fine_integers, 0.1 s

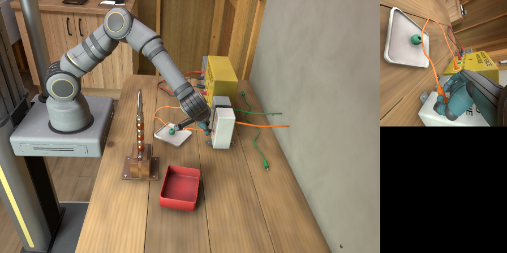R 536 -47 52, 45 0 -89, 1 100 0, 3, tips 16 27 90, 15 49 92, 5 37 53. Base. Camera 375 -840 644, 10 81 -58, 99 -6 8
53585,-4655,5210,126,26697,32,339,1556,2729,9039,1534,4932,9161,538,3724,5325,0,0,0

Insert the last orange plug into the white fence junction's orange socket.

53957,-4721,5193,131,26690,23,0,1706,4479,7989,1884,3232,8011,540,3732,5327,16,-5,-2
